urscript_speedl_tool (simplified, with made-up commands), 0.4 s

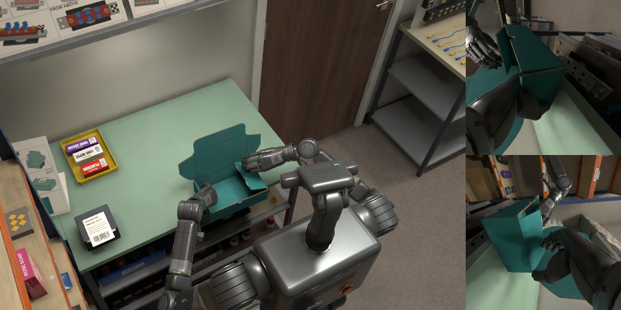R 98 1402 1067, -61 66 45, -73 -24 -64, 58, tips 15 10 124, 20 81 125, 4 84 125, -12 85 122, -28 86 109. L -96 1478 968, -39 68 62, -89 -11 -44, 3, tips 15 -38 124, 21 -56 125, 5 -56 124, -12 -54 120, -27 -55 109. Base. Camera 2360, 1 78 62, 100 -2 0

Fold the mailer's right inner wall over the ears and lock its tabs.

right: speedl(in_tool([0.057, 0.011, 0.044, 0.39, -0.01, 0.00]), a=5)
right: rq_move(196)
right: set_thumb([0.004, 0.068, -0.012])
right: set_index([-0.002, -0.046, -0.005])
right: set_middle([0.000, -0.018, -0.002])
right: set_ring([0.000, -0.016, 0.000])
right: set_little([0.000, -0.014, 0.000])
left: speedl(in_tool([0.000, 0.000, 0.000, 0.00, 0.00, 0.00]), a=5)
left: rq_move(255)
left: set_thumb([0.000, 0.000, 0.000])
left: set_index([0.000, 0.000, 0.000])
left: set_middle([0.000, 0.000, 0.000])
left: set_ring([0.000, 0.000, 0.000])
left: set_little([0.000, 0.000, 0.000])
set_base([0.000, 0.000, 0.000])
